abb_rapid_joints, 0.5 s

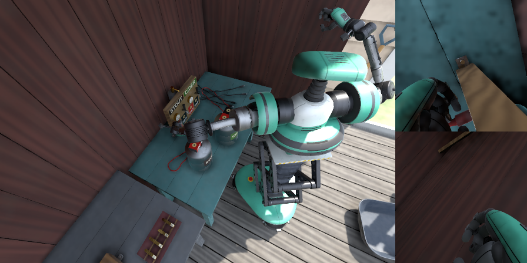R joints 46 56 0 126 65 -53 19, 498 -205 1336, 73 39 -57, 50 27 82, 14, tips 17 26 106, 17 68 107, 6 43 74, -10 40 66, -21 39 60. L joints 71 107 -112 86 148 -25 96, 321 639 833, 91 -22 -36, 32 -20 93, 13, tips 17 -27 106, 18 -66 108, 6 -44 67, -10 -42 59, -21 -40 54. Torso joints 285. Base. Camera -520 458 1898, 58 5 -81, -7 -99 -11
T_ROB_R: MoveAbsJ [46.4,56.2,-0.1,126.4,64.8,-53.0,18.7], vmax, fine, tool0;
T_ROB_R: g_MoveTo 14.3;
T_ROB_R: Set_thumb [16.9,26.2,106.2];
T_ROB_R: Set_index [17.3,67.8,107.5];
T_ROB_R: Set_middle [6.2,43.4,74.0];
T_ROB_R: Set_ring [-9.9,40.3,65.9];
T_ROB_R: Set_little [-21.3,39.0,59.5];
T_ROB_L: MoveAbsJ [70.7,107.5,-111.9,86.4,148.4,-25.2,96.4], vmax, fine, tool0;
T_ROB_L: g_MoveTo 12.9;
T_ROB_L: Set_thumb [16.5,-27.0,106.4];
T_ROB_L: Set_index [17.5,-65.9,108.1];
T_ROB_L: Set_middle [6.5,-43.8,67.0];
T_ROB_L: Set_ring [-10.4,-41.7,59.2];
T_ROB_L: Set_little [-21.5,-39.7,53.5];
Set_torso [284.6];
Set_base [0.0,0.0,0.0];

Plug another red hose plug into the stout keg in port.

T_ROB_R: MoveAbsJ [46.0,56.3,0.2,126.6,64.8,-52.9,18.7], vmax, fine, tool0;
T_ROB_R: Set_thumb [16.9,25.8,106.5];
T_ROB_R: Set_index [16.8,67.1,107.5];
T_ROB_R: Set_middle [6.2,43.4,73.9];
T_ROB_R: Set_little [-21.1,39.1,59.7];
T_ROB_L: MoveAbsJ [76.6,115.5,-115.0,87.6,145.3,-30.6,94.0], vmax, fine, tool0;
T_ROB_L: g_MoveTo 19.4;
T_ROB_L: Set_thumb [17.0,-22.3,106.6];
T_ROB_L: Set_index [16.7,-71.6,108.0];
T_ROB_L: Set_middle [6.5,-43.9,73.7];
T_ROB_L: Set_ring [-10.3,-40.6,64.9];
T_ROB_L: Set_little [-21.3,-39.1,58.5];
Set_torso [285.6];
